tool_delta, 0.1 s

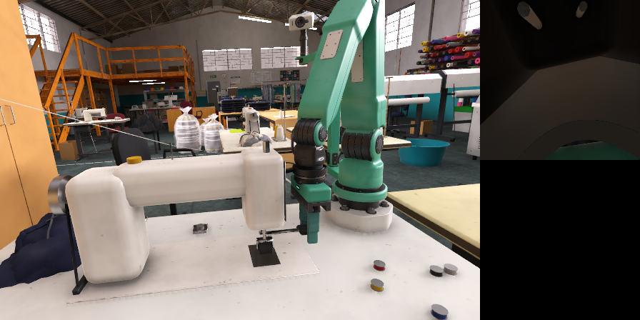R 134 301 518, -1 100 -1, -11 1 99, 36. Camera 1121, -1 24 97, 100 6 0

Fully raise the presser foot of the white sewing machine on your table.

R500501495500500500464
